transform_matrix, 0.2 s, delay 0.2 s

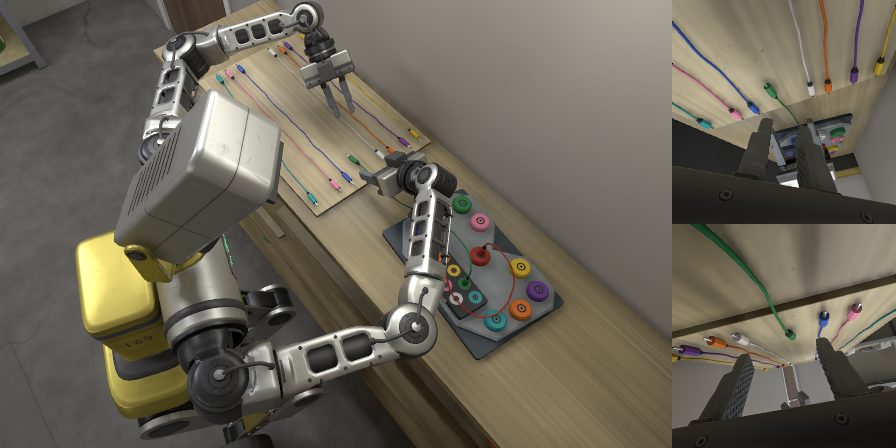R 469 160 59, -21 77 -61, -97 -26 0, 62. L 443 299 117, 15 -63 -76, 93 -17 32, 24. Base. Camera 157 -435 928, 17 48 -86, 94 -35 -1
right matrix: 0.154 -0.966 -0.208 0.469 -0.589 -0.259 0.765 0.160 -0.793 0.005 -0.609 0.059; gripper: 0.062
left matrix: 0.334 0.931 0.149 0.443 0.760 -0.172 -0.627 0.299 -0.558 0.323 -0.764 0.117; gripper: 0.024
base: 0.000 0.000 0.000

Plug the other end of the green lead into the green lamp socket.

right matrix: 0.175 -0.956 -0.235 0.460 -0.584 -0.293 0.758 0.181 -0.793 0.005 -0.609 0.054; gripper: 0.026
left matrix: 0.334 0.931 0.149 0.443 0.760 -0.173 -0.626 0.299 -0.557 0.323 -0.765 0.116
